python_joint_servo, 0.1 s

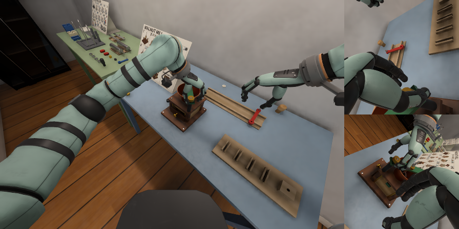R joints 43 89 -5 128 130 -86 28, 400 -247 263, 1 -1 -100, 64 77 0, 38, tips 12 14 104, 18 64 105, 4 64 105. L joints 82 22 -43 84 112 -97 8, 490 -82 187, 0 0 -100, 2 100 0, 31, tips 34 -20 102, 18 -63 106, 3 -64 105. Torso joints 203. Base. Head 0 43. Camera 161 -1 515, 60 0 -80, 0 -100 0
right.servo_j([0.748, 1.559, -0.082, 2.231, 2.275, -1.504, 0.490])
right.gripper.move(0.038)
right.move_thumb(0.012, 0.014, 0.104)
right.move_index(0.018, 0.064, 0.105)
right.move_middle(0.004, 0.064, 0.105)
left.servo_j([1.425, 0.384, -0.742, 1.461, 1.953, -1.689, 0.133])
left.gripper.move(0.031)
left.move_thumb(0.034, -0.020, 0.102)
left.move_index(0.018, -0.063, 0.106)
left.move_middle(0.003, -0.064, 0.105)
torso.move(0.203)
base.move(0.000, 0.000, 0.000)
head.move(0.000, 0.750)

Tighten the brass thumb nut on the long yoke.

right.servo_j([0.756, 1.556, -0.089, 2.229, 2.274, -1.507, 0.493])
right.move_middle(0.004, 0.065, 0.105)
left.servo_j([1.416, 0.396, -0.739, 1.469, 1.955, -1.689, 0.132])
left.gripper.move(0.036)
left.move_thumb(0.016, -0.015, 0.105)
